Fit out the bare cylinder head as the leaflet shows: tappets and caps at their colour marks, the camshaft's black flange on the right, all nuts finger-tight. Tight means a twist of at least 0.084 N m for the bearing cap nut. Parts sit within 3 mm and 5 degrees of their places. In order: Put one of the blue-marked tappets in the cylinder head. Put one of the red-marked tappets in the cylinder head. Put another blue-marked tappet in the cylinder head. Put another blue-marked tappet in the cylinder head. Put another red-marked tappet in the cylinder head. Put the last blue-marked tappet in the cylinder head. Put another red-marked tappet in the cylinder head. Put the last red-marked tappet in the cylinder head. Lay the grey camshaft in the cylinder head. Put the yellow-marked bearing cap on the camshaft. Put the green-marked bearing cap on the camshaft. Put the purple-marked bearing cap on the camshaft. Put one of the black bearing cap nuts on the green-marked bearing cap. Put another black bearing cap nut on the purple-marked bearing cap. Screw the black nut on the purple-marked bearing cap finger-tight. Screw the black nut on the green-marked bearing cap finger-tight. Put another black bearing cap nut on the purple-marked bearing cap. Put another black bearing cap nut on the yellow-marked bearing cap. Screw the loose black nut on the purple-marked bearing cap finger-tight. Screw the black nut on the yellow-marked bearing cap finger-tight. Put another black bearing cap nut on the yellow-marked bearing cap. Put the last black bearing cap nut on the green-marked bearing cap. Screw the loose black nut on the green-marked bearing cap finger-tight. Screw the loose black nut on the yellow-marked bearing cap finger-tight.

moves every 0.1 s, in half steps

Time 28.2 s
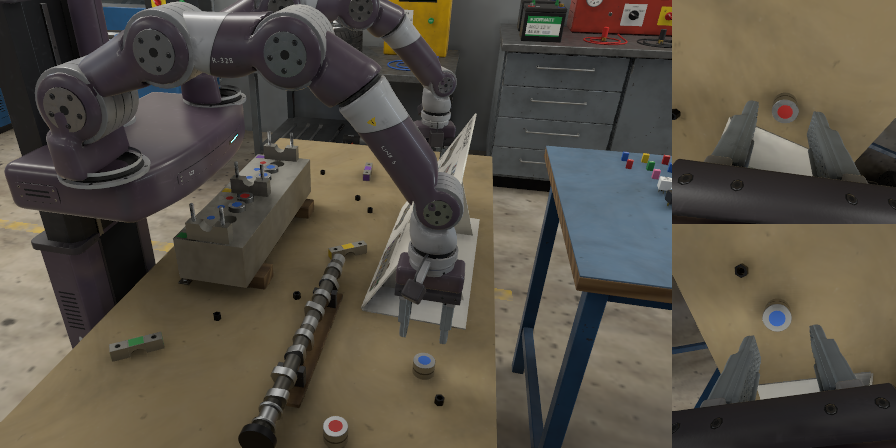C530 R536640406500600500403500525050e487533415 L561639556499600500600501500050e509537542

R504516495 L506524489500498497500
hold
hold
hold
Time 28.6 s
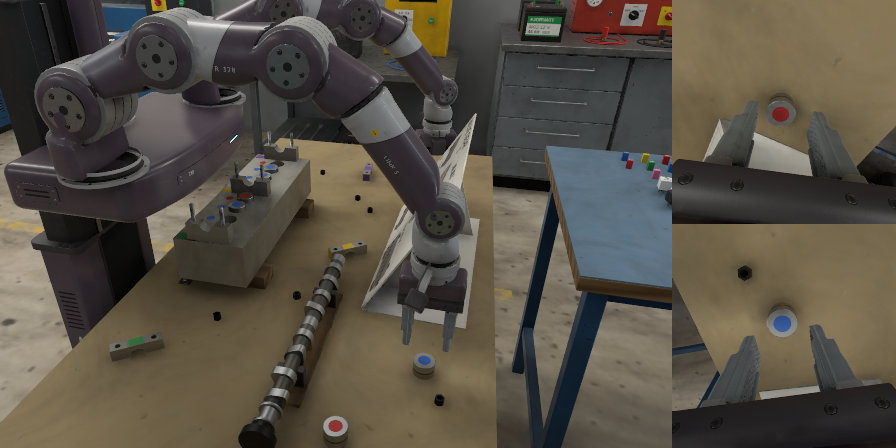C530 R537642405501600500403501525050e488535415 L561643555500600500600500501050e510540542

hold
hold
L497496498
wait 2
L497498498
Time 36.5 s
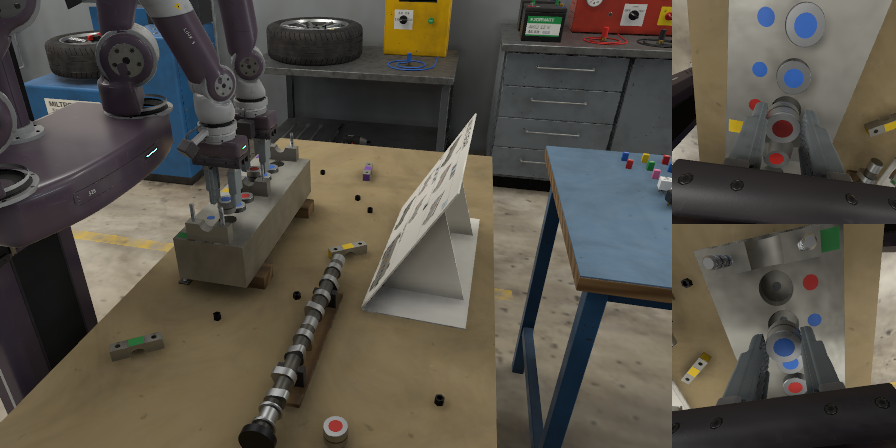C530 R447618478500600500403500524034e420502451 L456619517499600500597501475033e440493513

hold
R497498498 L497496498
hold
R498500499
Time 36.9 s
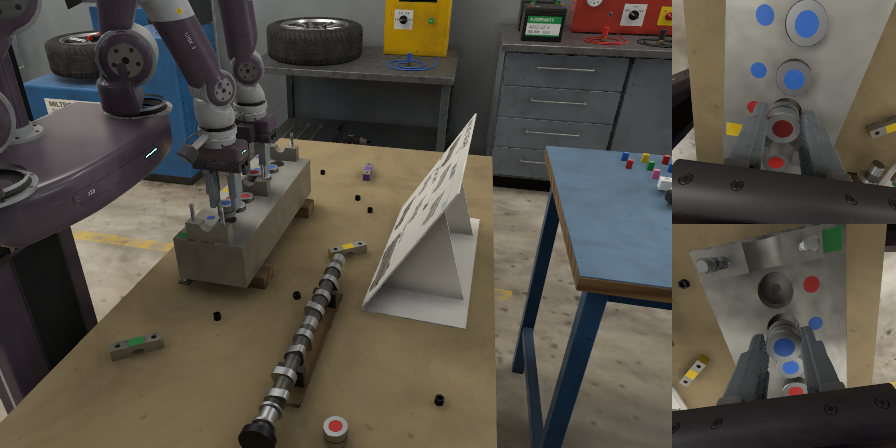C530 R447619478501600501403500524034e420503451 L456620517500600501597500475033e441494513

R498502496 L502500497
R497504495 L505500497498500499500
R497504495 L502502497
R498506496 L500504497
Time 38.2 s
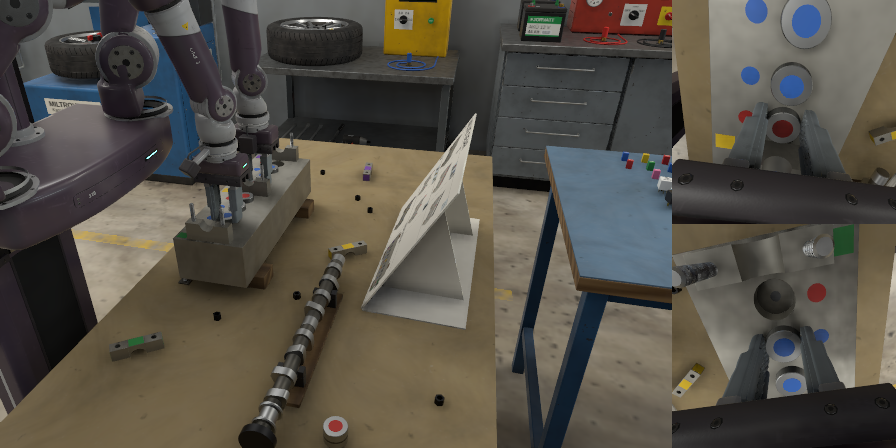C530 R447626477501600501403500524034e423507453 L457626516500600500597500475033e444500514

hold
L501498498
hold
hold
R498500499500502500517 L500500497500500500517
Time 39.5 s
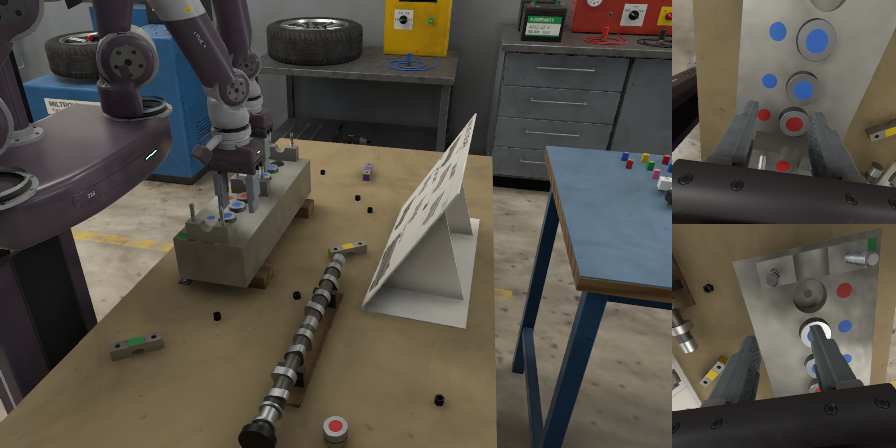C530 R457617471501600501403500525051e424502447 L452618522501600499597499477050e437493515

R593494444 L447496563502494501500
R590498438 L446502565502494501500
R583498433 L446504565502494501500
R575498424 L446504565502494501500
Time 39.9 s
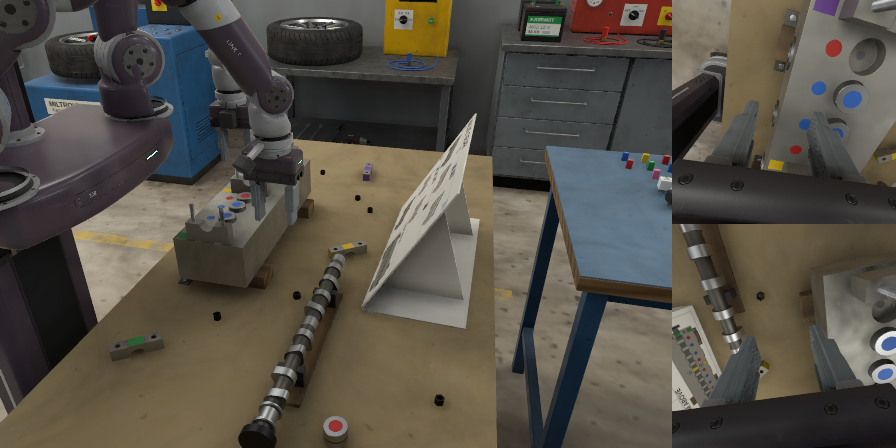C530 R474616459500600501403500525051e434505438 L443618534501600499598499481050e430493524

R566498414 L452506567502494501500
R550498405 L460506573502492501500
R535498398 L469506578502492501500
R522498395 L481506579502494501500
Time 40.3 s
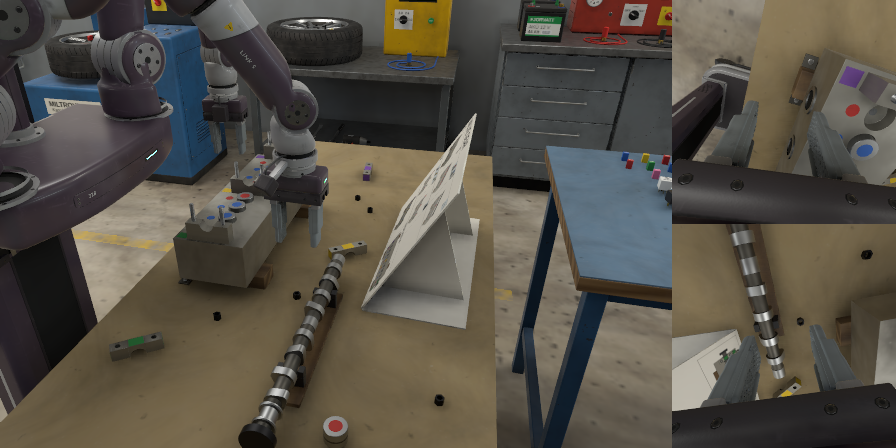C530 R485616440500600501403500525051e440507427 L436620550501600499599499486050e424495535

R507500391 L492508581503494502500
R500506390 L503506579503494502500
R503512390 L515506578502494501500
R510520393 L523506577503494500500
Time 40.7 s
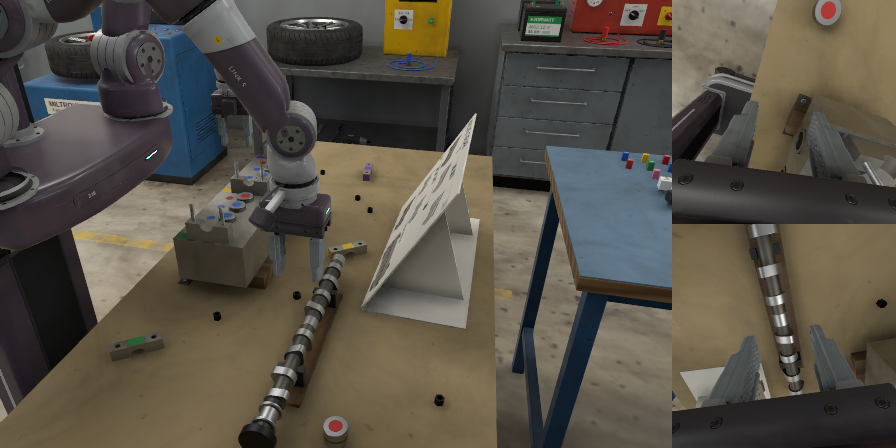C530 R487618414501600501403500525051e441507414 L438622568500600499600500491050e424499544

R515530397 L530508575503494500500
R518538400 L534512573502494501500
R524544402 L535520569502494501500
R529548406 L532532563501494498500
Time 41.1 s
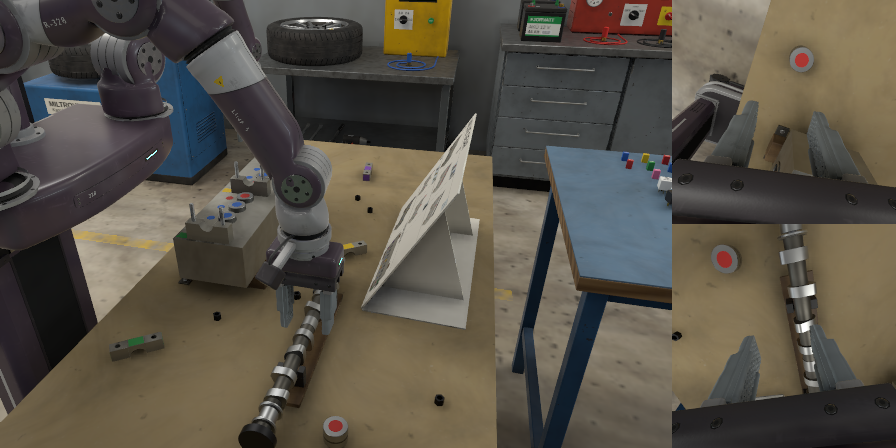C530 R492626393500600501403500525051e446514402 L446625584499600500600501495050e428506552

R531552410 L528546555501494498500
R531554415 L519556543503494500500
R532552421 L512560527503494500500
R528548436 L506554515
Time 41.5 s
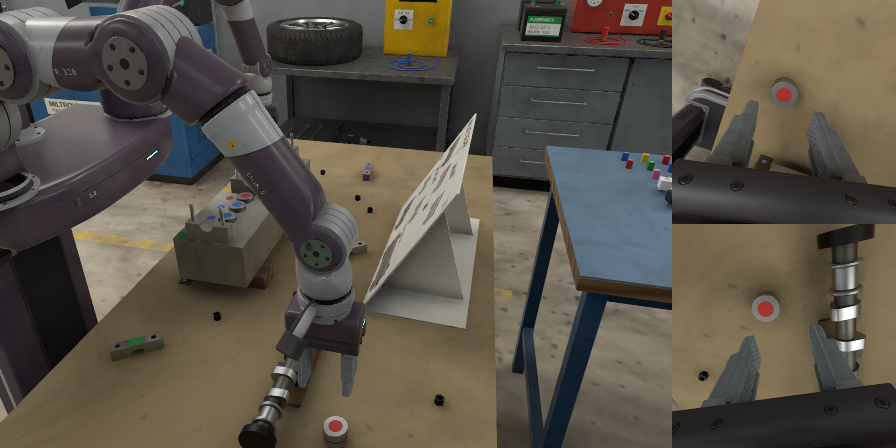C530 R499637376500600500403500525051e451529391 L450637592499600500600501500050e432518560

R519538457 L501542506501496498500
R510524475 L499526502
R502512488 L498512499
hold
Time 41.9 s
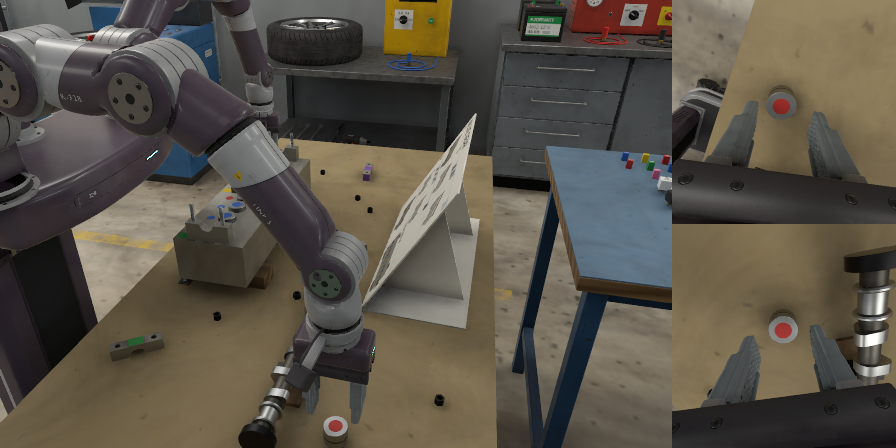C530 R501642371501600500403501525051e452537387 L450643592500600500600500501050e433524563

hold
hold
R499518502 L495516496
R500536503 L494536495501500498500
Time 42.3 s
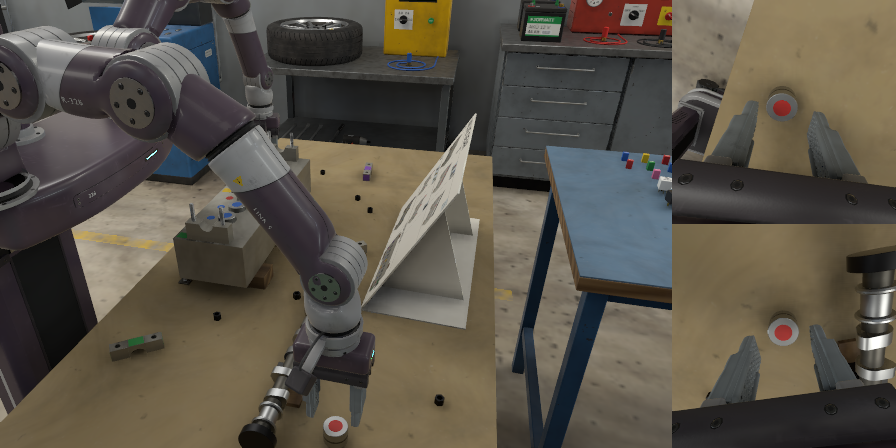C530 R501645372501600500403501525051e453538387 L450645592500600500600500501050e434525563

R502544501 L495542496
R500538500 L497536498
R498522499 L497520498
L497506498
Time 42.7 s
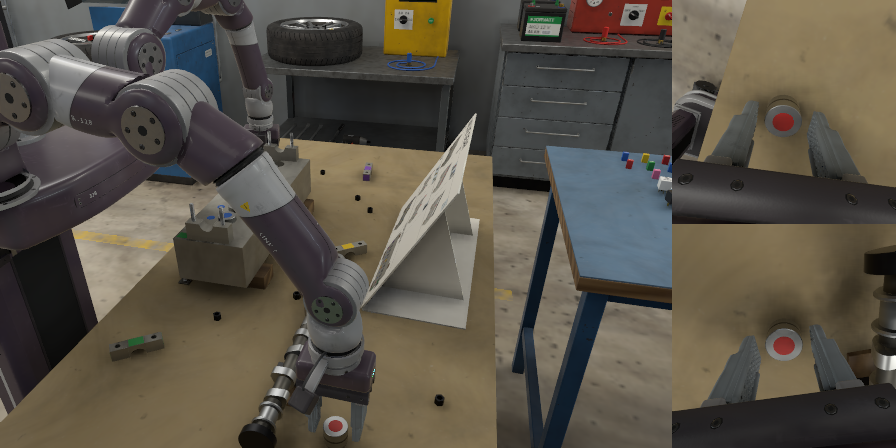C530 R501651372500600500403500525051e454545387 L450652592500600500600500501050e434531565

hold
hold
R498498499501500498460 L497498500500500500460
R498498499500500500460 L498498499500500500460
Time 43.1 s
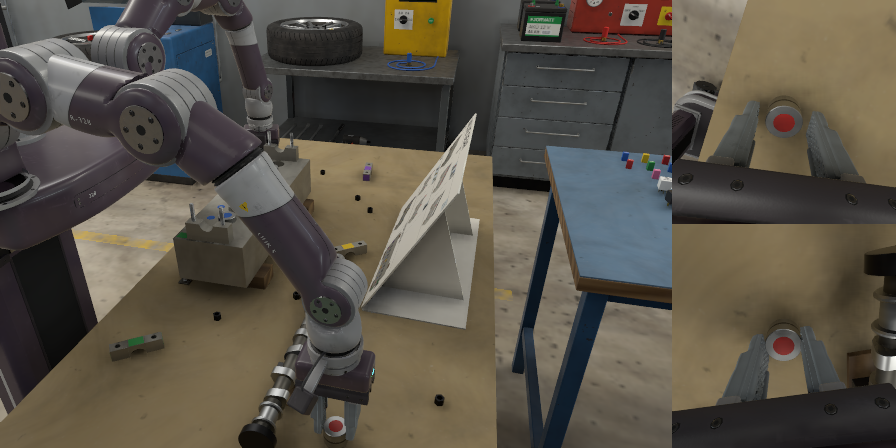C530 R501651372501600500403501525034e454545387 L449652592500600500600500501049e434532565

R498498499500500500466 L498498499500500500460
L498498499500500500490
R499494502 L498494499500500500490
R506466512 L498472499500502500490
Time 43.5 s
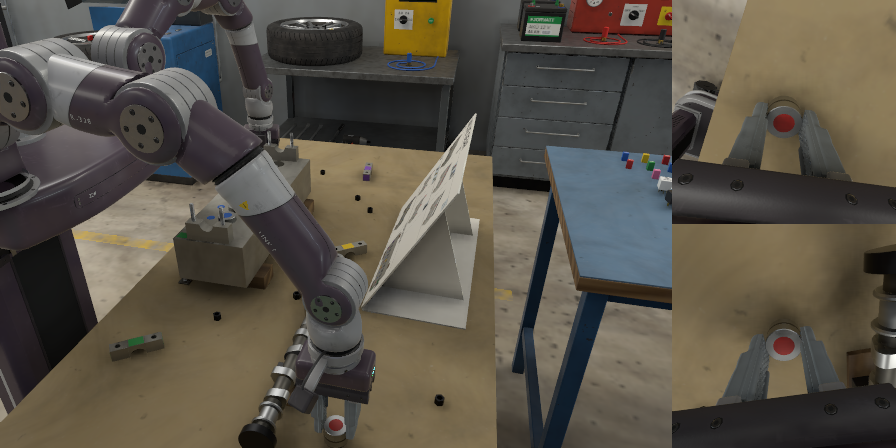C530 R501650372501600500403501525033e454544387 L450651592500600500600500501034e434531565

R509436527 L498448499500504500500
R499422550 L499432494500504500500
R482422568 L500426490500506500500
R468430576 L502426484500508500500
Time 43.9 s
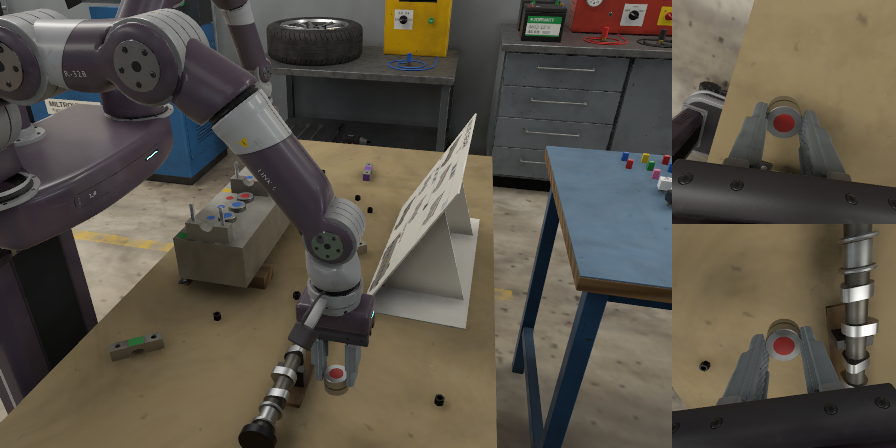C530 R501635384502600499403502525033e452530394 L450637591500600501600500497034e433520561

R456438578 L505426478500508500500
R449444580 L505428471497506500500
R444448581 L507432465497506500500
R441452581 L511436460500506500500
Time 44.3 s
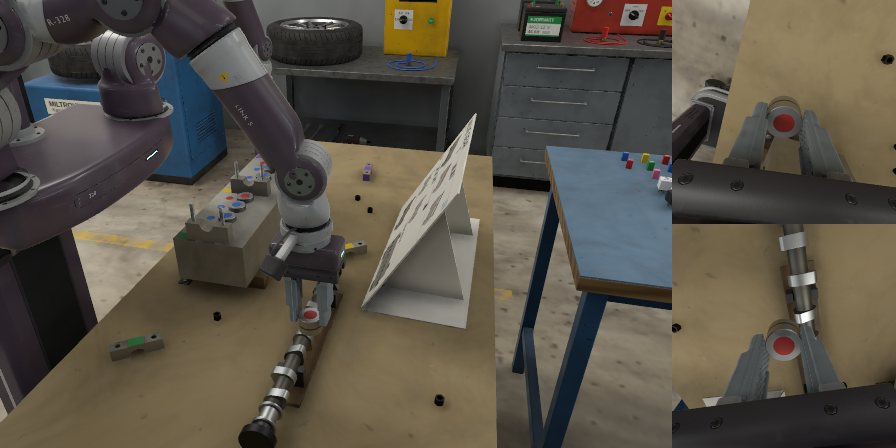C530 R491623401502600499403502525033e446514404 L452622585500600501600500492034e431508553

R439452580 L512438456500506500500
R439452580 L513438454497508500500
R439454580 L514438453497508500500
R441454581 L513438454497508500500
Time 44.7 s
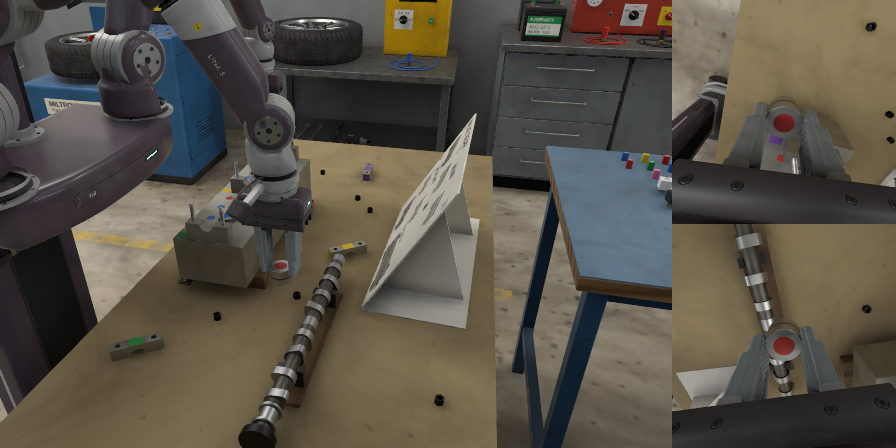C530 R479614419502600500403502525033e437502414 L455610575500600501599500487034e430497542

R441454581 L512438453499506502500
R438456581 L513440452500506500500
R438456581 L514444450498508499500
R439456580 L518456442497508500500
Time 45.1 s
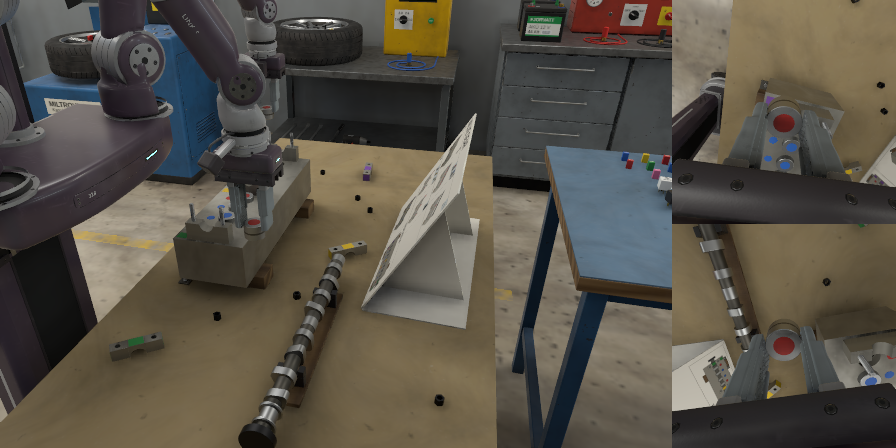C530 R467604437502600500403502525033e425493423 L458598565500600501598500481034e427489531

R441458581 L520472437497506500500
R440460582 L521494432498506499500
R439462584 L521514432498508499500
R437472586 L519534441
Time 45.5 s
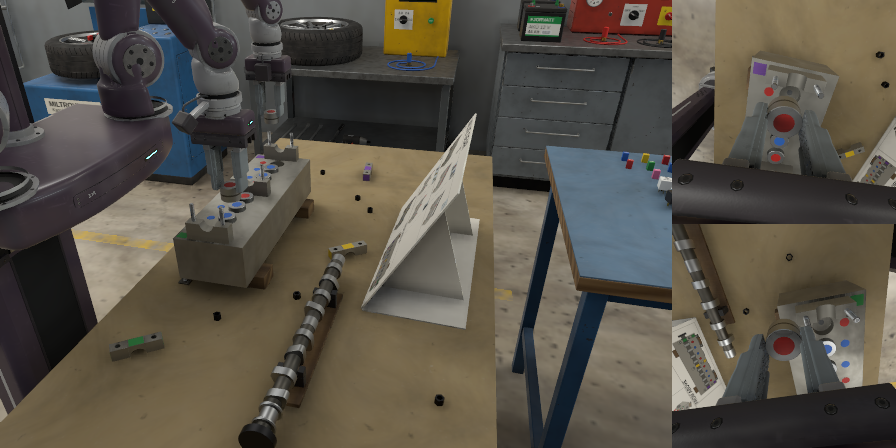C530 R454596455502600500403502525033e414487430 L463598551500600501597500477034e427486524

R439488584 L513548454500504500500
R452526567 L507560472
R468564544 L503566490498502499500
R483586522 L500562497
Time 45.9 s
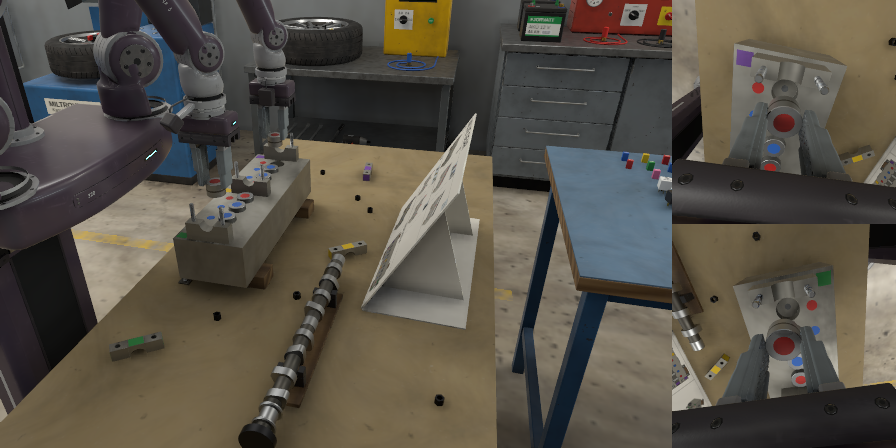C530 R446604468501600500403501525033e413490439 L464611547500600500597500475034e435492526

R493590505 L498552499
R497574498 L498540496
R497552495 L498528496
R497526498 L498514499
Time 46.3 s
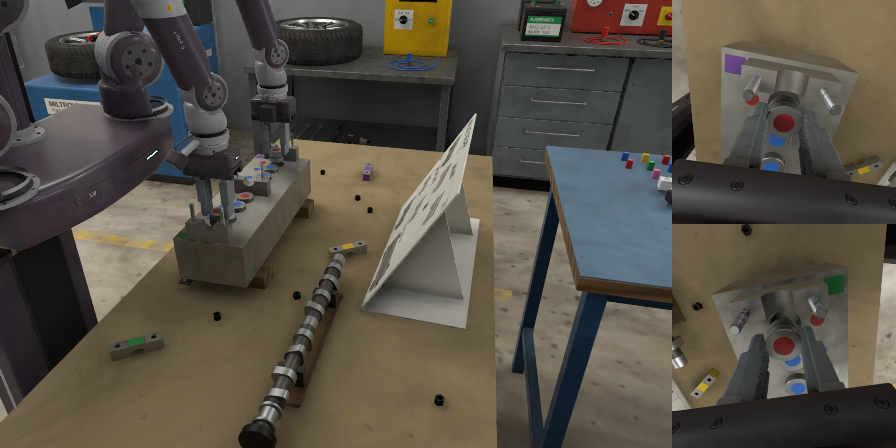C530 R446619468501600501403500525033e419499445 L464619546500600500597500475034e440498529

hold
hold
hold
hold
R495500496 L498502499
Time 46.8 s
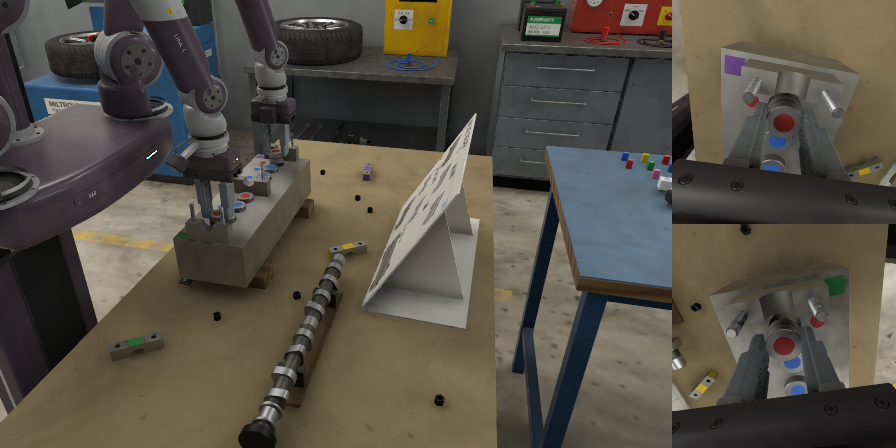C530 R445619468501600501403501525033e420500446 L464620547500600500597500475034e440499530

R492504494 L497506500
R494506495 L497512500
R497506498 L498518499
R498512499 L498522499
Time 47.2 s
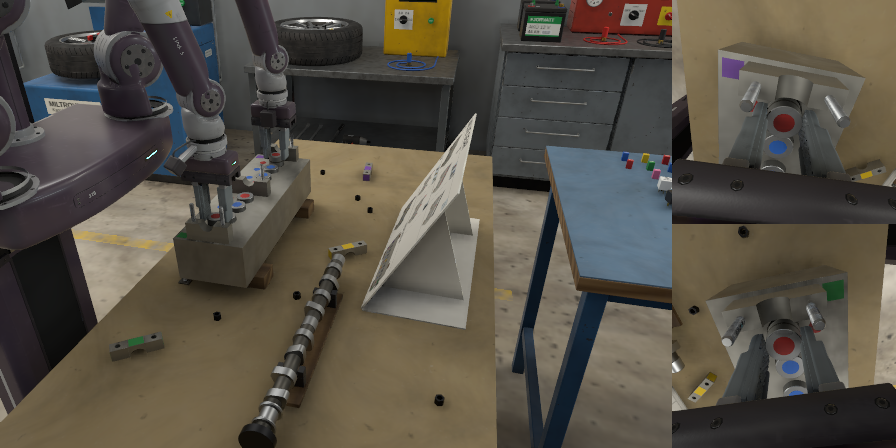C530 R445620467501600501403500525033e420501446 L464623547500600500597500475034e442501531

R500518497 L498522499
R500520497 L498512499
R498520499
R497512498
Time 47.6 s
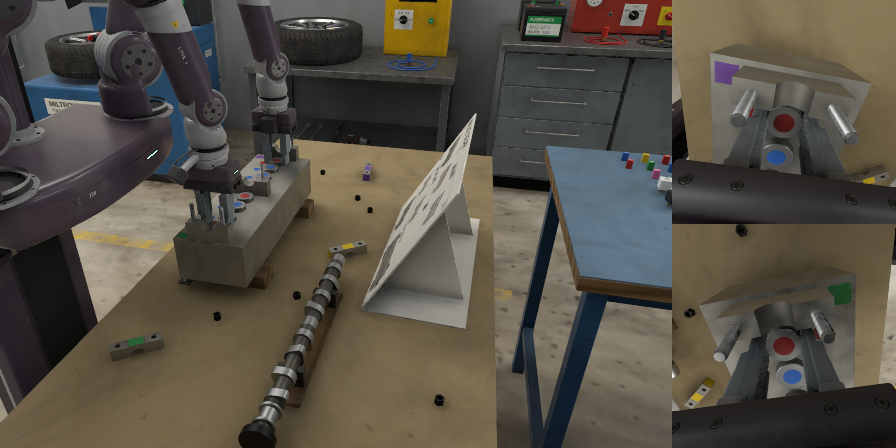C530 R445625467501600501403500525033e422504448 L464626547500600500597500475034e443503532

hold
hold
R498500499500500500537 L498498499500500500519
hold
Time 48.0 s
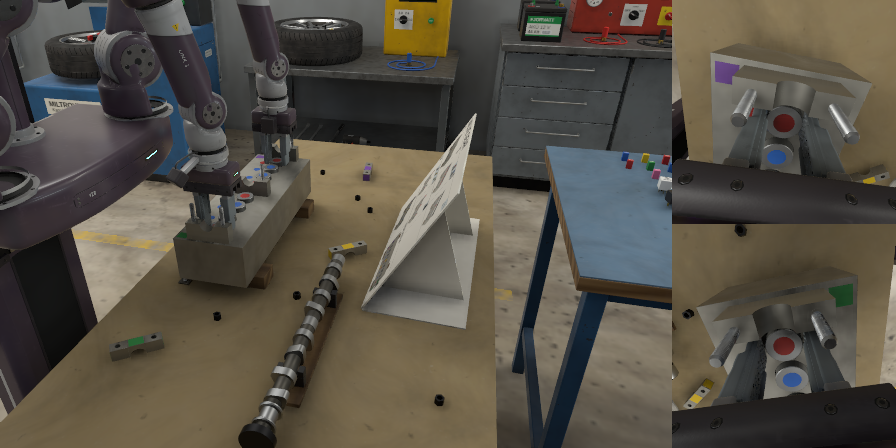C530 R445626467501600501403501525054e422504448 L464626547500600500597500475045e443503532

hold
hold
R498480499 L497480498
R498446499 L497446498
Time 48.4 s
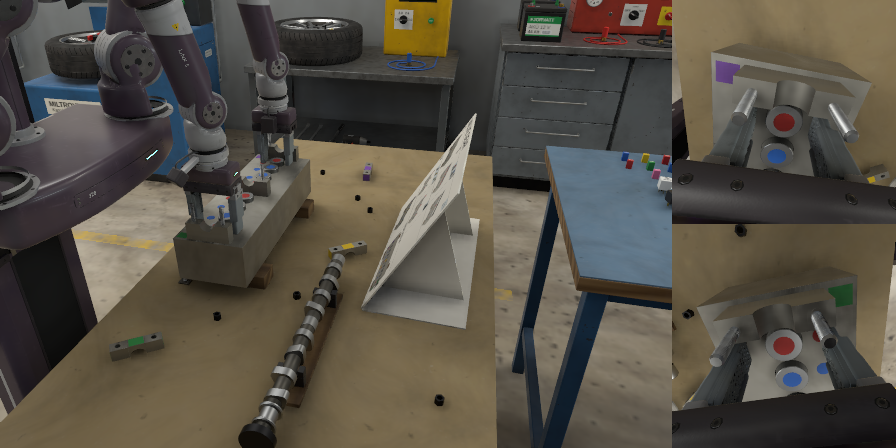C530 R445625467501600501403500525070e422504447 L464626547500600500597500475053e442502532

R497416498 L497416498
R495400496 L498398496
R502404481499518502500 L511414476
R513422454499550502500 L532452441
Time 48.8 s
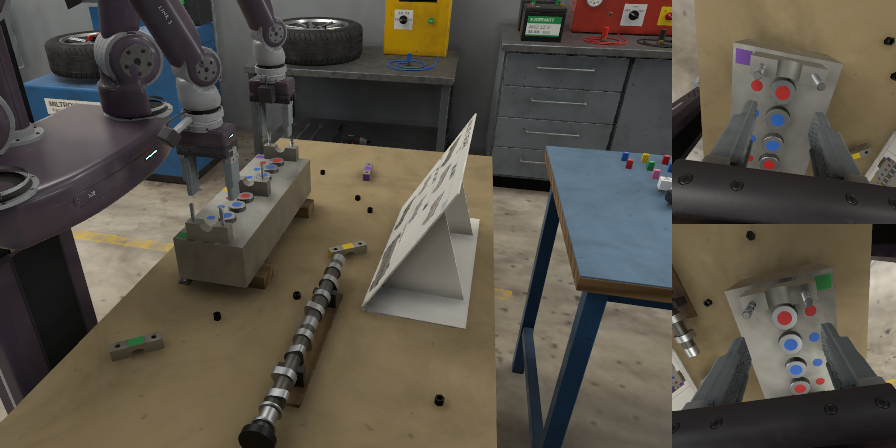C530 R445605466501600501405501530070e413491439 L465606545501600501597499475053e433490524

R522454428499574502500 L546484414
R528490407499582502500 L550498402
R530514398499584502500 L545504398
R528526397497584500500 L540510399
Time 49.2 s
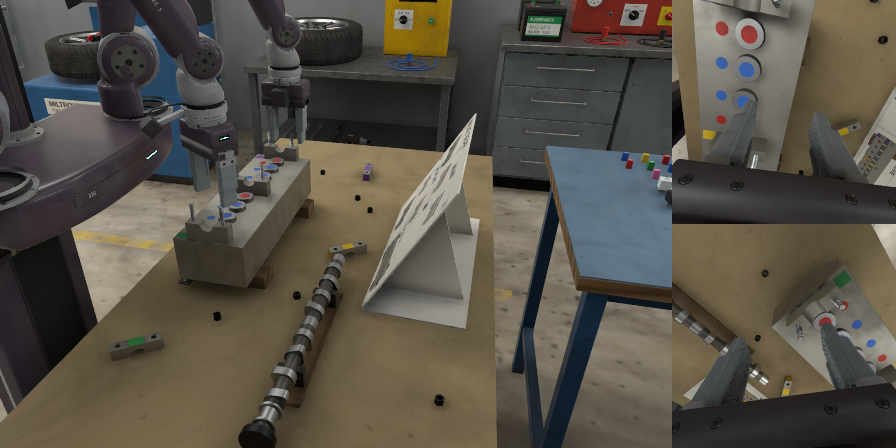C530 R451601448500600501436499577070e413487428 L475605526500600501597500475053e437490514

R527532399498582499500 L532518398
R525534400498582499500 L528526397
R525534400497582500500 L524530396
R528534400497584500500 L521534397
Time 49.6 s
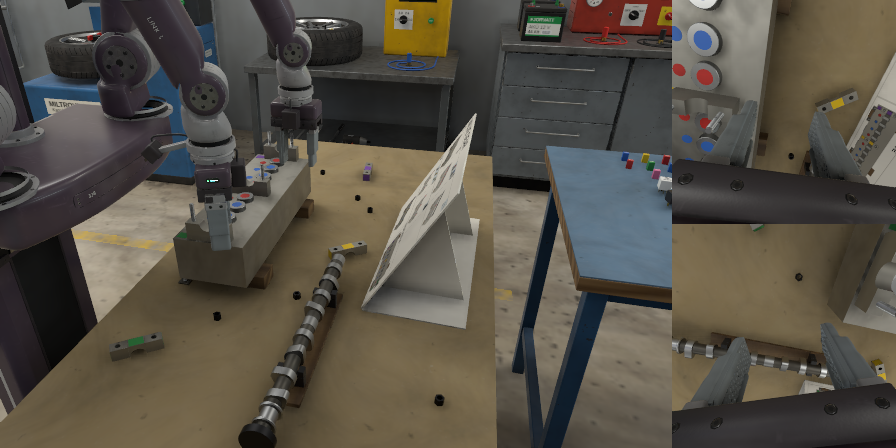C530 R457608427500600501491499600070e421491419 L481610504500600501597501475053e444493503

R528534400498584499500 L520536398498500499500
R525534400498582499500 L518536400
R525534400496582499500 L517534398
R525534400496582499500 L518534397
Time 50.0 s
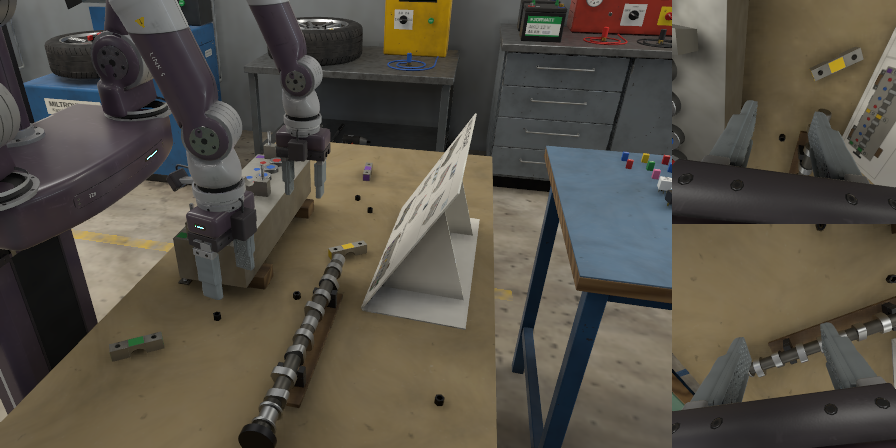C530 R462615408500600501543499590070e429497408 L485617486500600502597501475053e451500491

R527536401498582499500 L520534398
R528536400498584499500 L520532398
R527534401497584500500 L518530397
R527536401497582500500 L518532397
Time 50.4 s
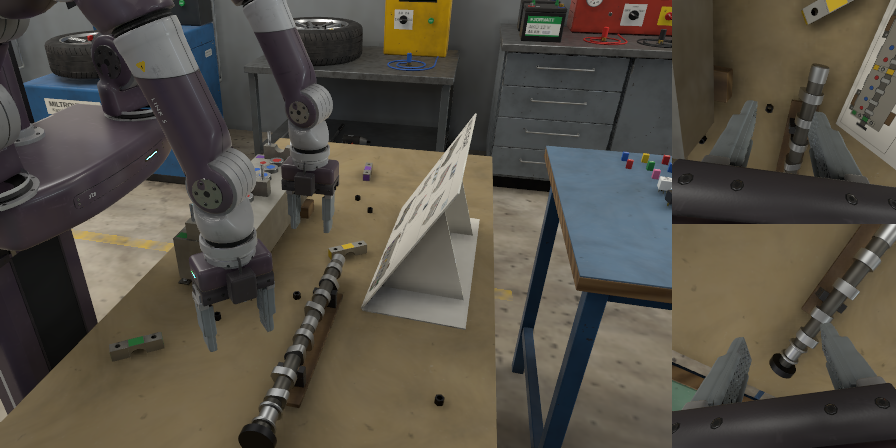C530 R469623384500600501591499542070e435505394 L489625461500600502597501475053e455509477

R527538404497580498500 L518534400
R526540409497580498500 L517538404
R518542425497570500500 L514538422
R511540450497548500500 L509540451
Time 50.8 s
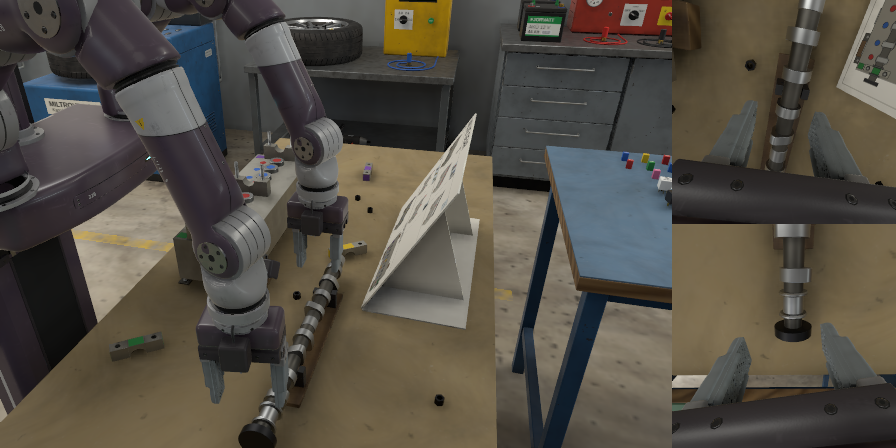C530 R474632366500600501599500487070e439516382 L493633441500600501597501475053e458520465

R506530477498528499500 L503530477
L499514494
R497500500
R497498500498500499500
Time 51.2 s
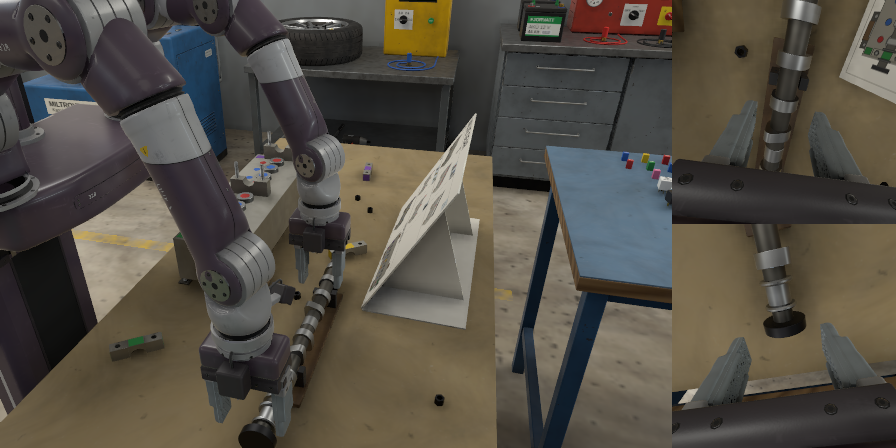C530 R475636362500600501597500475070e440520380 L493637438500600501597500475053e459524463

hold
hold
hold
R499498504 L499498504
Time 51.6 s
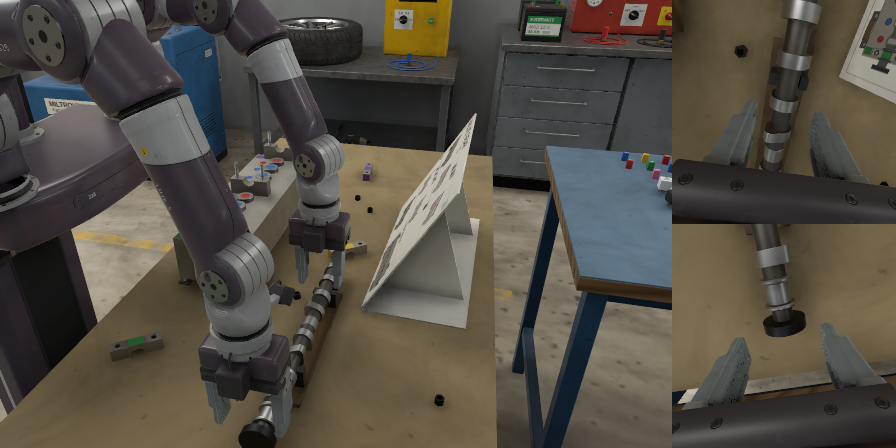C530 R475636362501600500597499475070e440520380 L493637438500600500597500475053e459524463

hold
hold
hold
R502516504 L499518502
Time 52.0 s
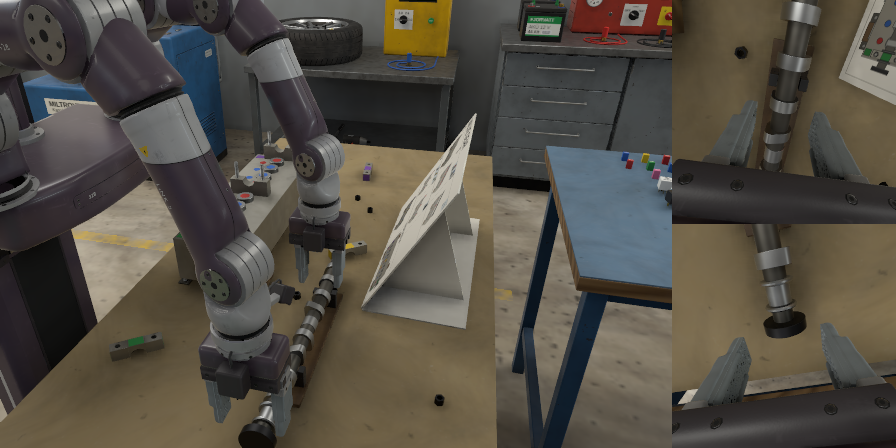C530 R475636362501600500597499475070e440520380 L493637439500600500597500475053e459524463

R503536505 L499538502
R502544504497498500500 L499548504
R499544504 L500546503
R499540504 L499542502
